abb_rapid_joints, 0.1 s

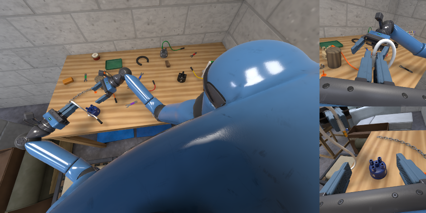R joints -8 23 88 65 -82 116, 594 59 166, 15 93 -34, 99 -16 0, 94. L joints 22 16 98 90 -96 113, 548 166 225, 28 -96 -4, -96 -28 0, 11. Torso joints 616. Base. Camera 78 -39 721, 35 -26 -90, -60 -80 0
T_ROB_R: MoveAbsJ [-8.2,23.2,88.0,65.0,-82.2,116.1], vmax, fine, tool0;
T_ROB_R: g_MoveTo 94.0;
T_ROB_L: MoveAbsJ [22.1,15.5,97.7,90.5,-96.3,113.1], vmax, fine, tool0;
T_ROB_L: g_MoveTo 10.8;
Set_torso [616.4];
Set_base [0.0,0.0,0.0];

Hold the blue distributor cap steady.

T_ROB_R: MoveAbsJ [-8.1,23.1,88.3,65.1,-82.3,116.1], vmax, fine, tool0;
T_ROB_L: MoveAbsJ [22.1,15.4,97.9,90.5,-96.2,113.3], vmax, fine, tool0;
T_ROB_L: g_MoveTo 0.0;
Set_base [0.1,0.2,0.0];
